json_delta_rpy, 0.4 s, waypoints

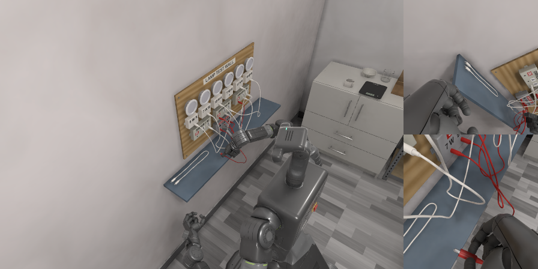R 446 -166 1003, 38 50 -78, 17 -86 -47, 0, tips 17 36 107, 19 55 108, 7 45 62, -10 43 56, -22 42 51. L 316 198 1008, 7 -100 -6, -94 -8 33, 9, tips 17 -30 106, 17 -64 108, 6 -43 74, -10 -40 66, -21 -38 59. Base. Camera -169 691 2149, 49 -55 -68, -78 -63 -5

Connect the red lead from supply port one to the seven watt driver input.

{"right": {"position": {"x": 12.8, "y": -9.3, "z": 62.1}, "rotation": {"roll": 18.2, "pitch": 5.4, "yaw": -8.0}, "thumb": {"thumb_x": 2.9, "thumb_y": 20.8, "thumb_z": -14.0}, "index": {"index_x": 3.8, "index_y": -20.1, "index_z": -15.0}, "middle": {"middle_x": 0.0, "middle_y": -0.7, "middle_z": -0.3}, "ring": {"ring_x": -0.1, "ring_y": 0.1, "ring_z": -0.1}, "little": {"little_x": 0.4, "little_y": 0.1, "little_z": 0.0}}, "left": {"position": {"x": 0.2, "y": 0.1, "z": 0.2}, "rotation": {"roll": 0.1, "pitch": 0.0, "yaw": 0.0}, "thumb": {"thumb_x": 0.0, "thumb_y": -0.6, "thumb_z": 0.1}, "index": {"index_x": 0.3, "index_y": -0.1, "index_z": -0.3}, "middle": {"middle_x": 0.0, "middle_y": -0.5, "middle_z": -0.6}, "ring": {"ring_x": 0.0, "ring_y": 0.1, "ring_z": 0.0}, "little": {"little_x": 0.6, "little_y": -0.2, "little_z": -0.4}}, "base": {"forward": 0.1, "left": 0.1, "turn_left": 0.0}}
